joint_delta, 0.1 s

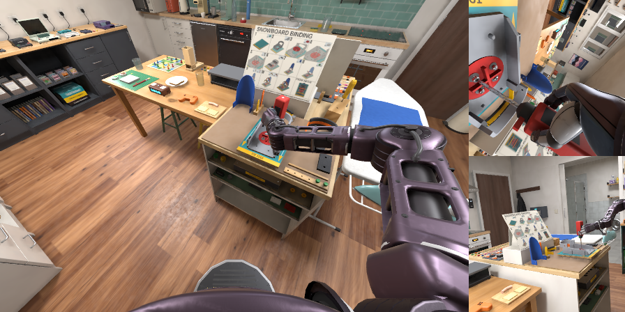R joints 88 37 -112 95 -2 -59 29, 666 -172 180, 73 -62 -29, 65 76 -1, 36, tips 13 13 104, 21 62 105, 5 61 105, -8 36 47, -18 35 43. Torso joints 722. Base. Head 0 50. Camera 127 -2 578, 64 0 -77, 0 -100 0

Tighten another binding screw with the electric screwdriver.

R498498499496500502500485t502528492i498487497m499485495r500500500l500500500 B500500500
